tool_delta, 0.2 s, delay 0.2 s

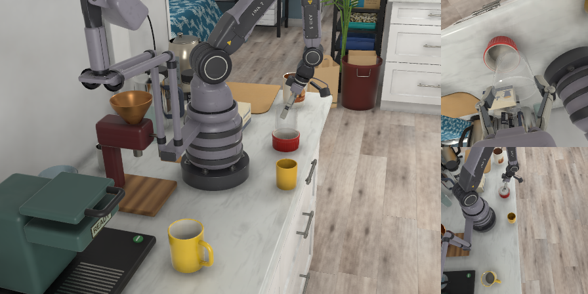R 181 639 1445, -35 93 13, -34 0 -94, 69. Camera 776, -2 46 89, 100 4 0

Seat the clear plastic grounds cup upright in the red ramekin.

R501476517501500500491
